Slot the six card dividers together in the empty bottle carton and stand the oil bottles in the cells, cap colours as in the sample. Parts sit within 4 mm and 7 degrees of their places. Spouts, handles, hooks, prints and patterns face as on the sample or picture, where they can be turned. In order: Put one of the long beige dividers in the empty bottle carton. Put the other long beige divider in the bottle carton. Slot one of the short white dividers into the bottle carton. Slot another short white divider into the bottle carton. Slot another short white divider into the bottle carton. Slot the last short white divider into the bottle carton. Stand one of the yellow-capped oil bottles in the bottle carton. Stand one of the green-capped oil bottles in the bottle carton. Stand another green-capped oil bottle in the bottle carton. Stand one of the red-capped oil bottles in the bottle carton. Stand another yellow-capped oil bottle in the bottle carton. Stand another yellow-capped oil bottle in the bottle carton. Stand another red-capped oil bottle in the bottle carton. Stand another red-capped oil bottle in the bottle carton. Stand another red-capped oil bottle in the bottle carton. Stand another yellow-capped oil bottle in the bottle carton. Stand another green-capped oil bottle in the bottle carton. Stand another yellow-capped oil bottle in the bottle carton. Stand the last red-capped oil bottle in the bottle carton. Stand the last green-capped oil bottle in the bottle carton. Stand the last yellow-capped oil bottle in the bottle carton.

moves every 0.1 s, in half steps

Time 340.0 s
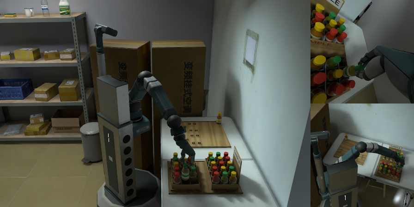C525 R535730550487598488567500425019t515529624i521562626m504563625e481641645

hold
hold
hold
R502502501
R502508501
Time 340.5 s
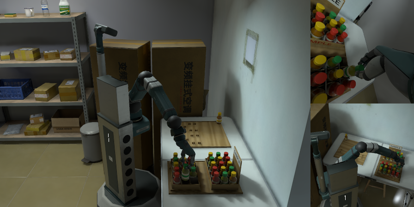C525 R536731550487598488567500425019t515529624i521562626m504563625e481641645

R500512500499502497500
R500516500
R500526500
R500536500
R500542500
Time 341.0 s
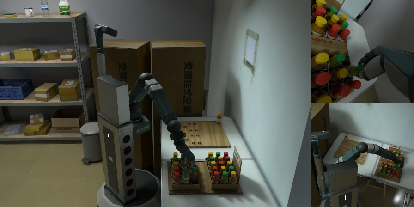C525 R536738550488599488566499425019t515529624i521562626m504563625e482643643

R500542500
R500532500
R499520502
R499508502
R500502500
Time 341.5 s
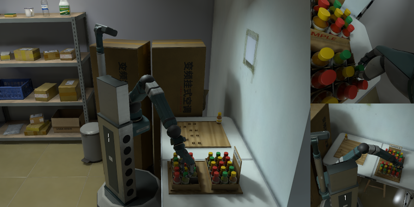C525 R536744550488599488566499425019t515529624i521562626m504563625e484646641

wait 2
Rt501506499i500496499m500498500
Rt501500500i500499500m500499500
Rt500498500i500502500m500502500
Rt500496500i500504500m500505500
Rt500491499i500511499m500510499
Rt500492500m500509500
Rt500496500i500506500
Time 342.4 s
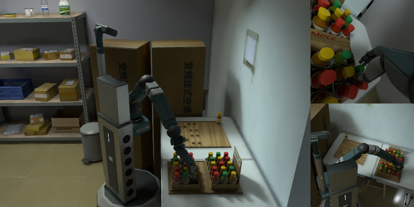C525 R536745550488599488566499425038t515520624i521573625m504572625e484646641

Rm500502500
R500492500
R500480500t501501500
R502464505
R506450511
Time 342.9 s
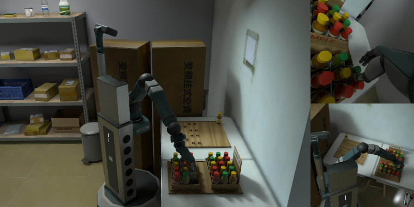C525 R536739551488599488566499425038t515520624i521573626m504573625e483644642

R514446528501498498500
R524450553501494498500
R535460573501490498500
R542472587503486499500
R546482596503486499500
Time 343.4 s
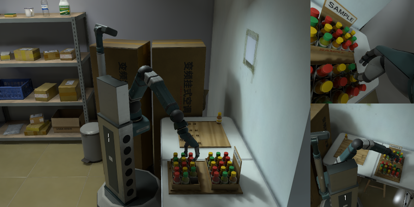C525 R544728568491599488572498431037t515520624i521573626m504573625e481635654

R547490599503486499500
R549494599503484499500
R549498599503484499500
R549500599503484499500
R549500599503484499500
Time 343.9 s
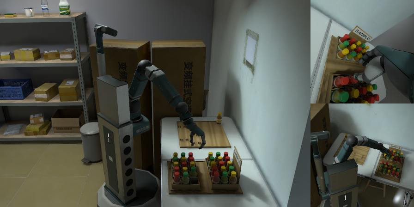C525 R556727595494599488582498443037t515520624i521573626m504573625e480629667

R551500600503482499500
R551500600503482499500
R549500599505482498500
R550500602505482498500
R550500602503482497500
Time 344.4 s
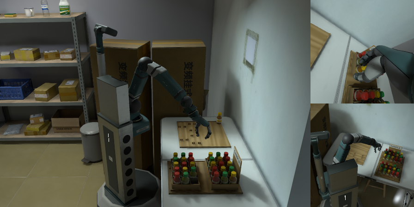C525 R569727622497599490591499458037t515520624i521573626m504573625e480627676

R548500601503482497500
R550500602504482500500
R550500602504480500500
R550500602503480499500
R549500604503482497500
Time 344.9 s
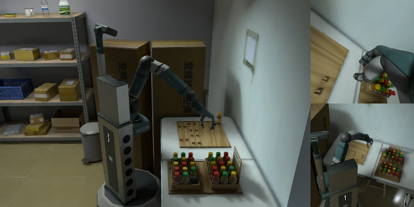C525 R582727649499600492597499475037t515520624i521573626m504573625e483627682

R549500604504482500500
R550500602504482500500
R548500601504482500500
R548500603503482499500
R548500603503482499500
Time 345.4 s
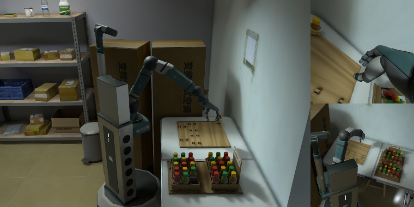C525 R594727676500600495600500492037t515520624i521573626m504573625e489629687

R548500603504484500500
R548500603504484500500
R548500603503484499500
R547502600503484499500
R547502600503486499500
